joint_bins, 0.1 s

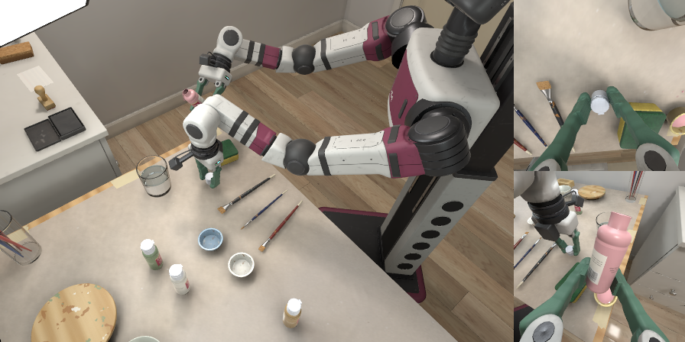R joints 57 15 50 -115 78 -46, 620 -18 144, 29 77 -56, 85 -48 -22, 24. L joints 60 -1 55 9 -111 -107, 574 134 35, 1 -2 -100, 81 -59 1, 25. Torso joints 628. Camera 381 719 819, 7 -62 -78, -99 -12 1

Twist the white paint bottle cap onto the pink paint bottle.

122 127 131 131 117 115 43 133 128 128 132 126 141 43 128
